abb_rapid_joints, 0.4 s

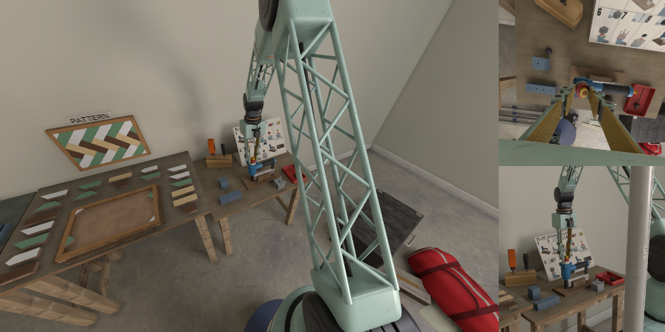R joints 6 43 98 0 39 -14, 832 -81 230, 0 0 -100, 15 -99 0, 38. Torso joints 150. Base. Head -18 41. Camera 60 184 867, 72 -23 -66, -30 -95 0
MoveAbsJ [5.7,42.7,98.3,-0.2,38.8,-14.1], vmax, fine, tool0;
g_MoveTo 38.0;
Set_torso [149.8];
Set_base [0.0,0.0,0.0];
Set_head [-17.7,41.2];

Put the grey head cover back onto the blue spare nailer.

MoveAbsJ [6.9,40.5,98.1,-0.1,41.7,-15.4], vmax, fine, tool0;
g_MoveTo 72.0;
Set_base [0.0,0.1,0.0];
Set_head [-17.8,41.2];
